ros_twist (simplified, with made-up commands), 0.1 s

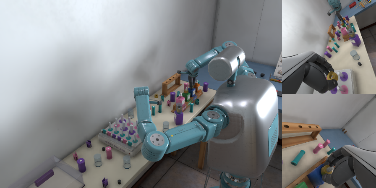R 477 -310 916, 0 0 -100, 27 -96 0, 18, tips 11 31 124, 25 63 125, 6 65 125. L 461 251 993, 0 0 -100, -60 80 0, 19, tips 16 -29 124, 24 -63 125, 6 -63 125. Base. Camera -221 1149 1784, 53 -68 -50, -79 -61 -2

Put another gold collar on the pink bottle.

right_twist: {linear: {x: 0.000, y: 0.000, z: 0.000}, angular: {x: 0.00, y: 0.00, z: 0.00}}
right_gripper: {position: 0.004}
right_thumb: {thumb_x: 0.025, thumb_y: 0.000, thumb_z: -0.005}
right_index: {index_x: 0.000, index_y: 0.000, index_z: 0.000}
right_middle: {middle_x: 0.000, middle_y: 0.000, middle_z: 0.000}
left_twist: {linear: {x: 0.000, y: 0.000, z: 0.000}, angular: {x: 0.00, y: 0.00, z: 0.00}}
left_gripper: {position: 0.004}
left_thumb: {thumb_x: 0.000, thumb_y: 0.000, thumb_z: 0.000}
left_index: {index_x: 0.000, index_y: 0.000, index_z: 0.000}
left_middle: {middle_x: 0.000, middle_y: 0.000, middle_z: 0.000}
cmd_vel: {linear: {x: 0.000, y: 0.000}, angular: {z: 0.00}}
